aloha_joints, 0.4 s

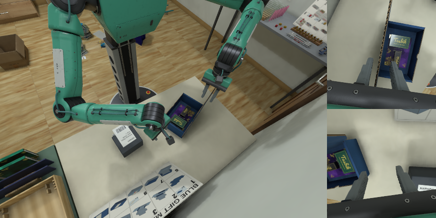R joints 36 30 -38 102 53 -101 35, 570 -175 965, 4 20 -98, 16 -97 -19, 57. L joints 88 37 -97 105 83 -66 -4, 585 87 1065, 14 -25 -96, -95 -30 -6, 34. Torso joints 772. Base. Camera 749 -365 1613, -36 37 -86, 61 79 9
[1.530, 0.643, -1.690, 1.840, 1.451, -1.155, -0.062, 0.31, 0.623, 0.525, -0.668, 1.784, 0.932, -1.763, 0.611, 0.52, 0.772, 0.000, 0.000, 0.000]

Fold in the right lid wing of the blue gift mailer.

[1.529, 0.649, -1.691, 1.851, 1.443, -1.153, -0.051, 0.00, 0.775, 0.379, -0.648, 1.458, 1.004, -1.772, 0.558, 0.18, 0.772, 0.000, 0.000, 0.000]
